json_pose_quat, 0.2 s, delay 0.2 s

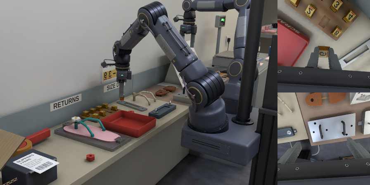R 443 -364 1102, 0 0 -100, 0 -100 0, 110. L 531 107 905, 1 0 -100, 60 -80 0, 21. Camera -426 1311 1351, 56 -78 -27, -81 -59 4
{"right": {"position": [0.443, -0.364, 1.102], "rotation": [0.000, -1.000, 0.000, 0.001], "gripper": 0.110}, "left": {"position": [0.531, 0.107, 0.905], "rotation": [0.000, 0.949, 0.316, 0.003], "gripper": 0.021}}

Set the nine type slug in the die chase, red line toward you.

{"right": {"rotation": [0.000, -1.000, 0.000, 0.000]}, "left": {"position": [0.486, 0.064, 0.905], "rotation": [-0.002, 1.000, -0.021, -0.001], "gripper": 0.000}}
